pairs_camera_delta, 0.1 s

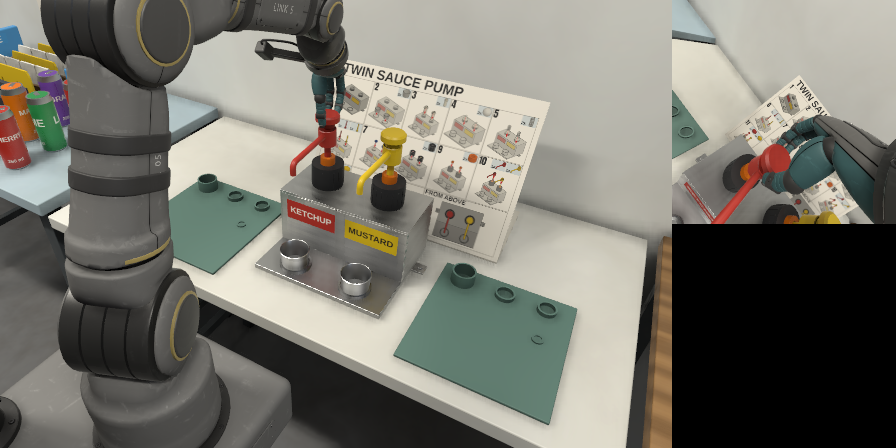R -14 -182 844, -4 81 59, 33 -55 77, 35, tips 13 14 104, 20 63 105, 5 62 105. Base. Camera 616, 2 -80 -60

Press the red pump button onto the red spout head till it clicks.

position x=+1 y=-2 z=+4 grip=-15 thumb thumb_x=+1 thumb_y=+19 thumb_z=-4 index index_x=-1 index_y=-11 index_z=-2 middle middle_x=+0 middle_y=-9 middle_z=-3
